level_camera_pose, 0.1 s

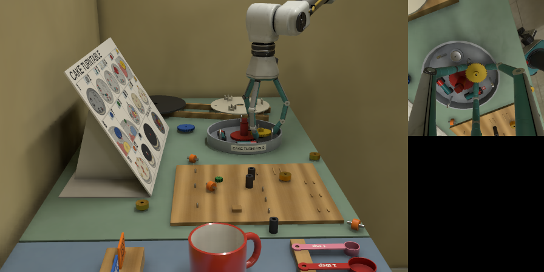R 148 431 1196, 0 100 -1, 53 -1 -85, 51, tips 0 -31 199, 28 16 199, -28 16 199. Base. Camera 459, 0 35 94, 100 1 0
R537608549500600499553499415051t500500500i500500500m500500500 B500500500

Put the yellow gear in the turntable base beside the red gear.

R537605549500600499553499415057t500496500i503502500m498501500
